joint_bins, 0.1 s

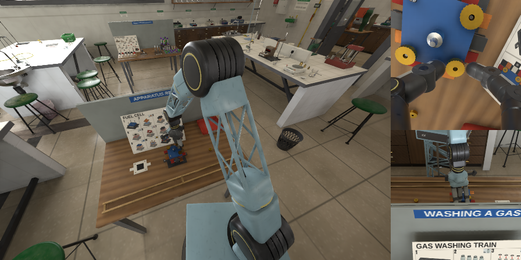R joints -28 34 2 110 -2 36 0, 597 312 893, 0 0 -100, 85 52 0, 27, tips 0 -27 175, 30 114 166, 0 24 178, -30 119 161. Torso joints 492. Camera 20 201 1643, 69 -2 -73, -3 -100 0

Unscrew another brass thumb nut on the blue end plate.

122 128 120 128 136 128 153 35 128 128 128 128 128 128 128 128 128 128 128 128 128
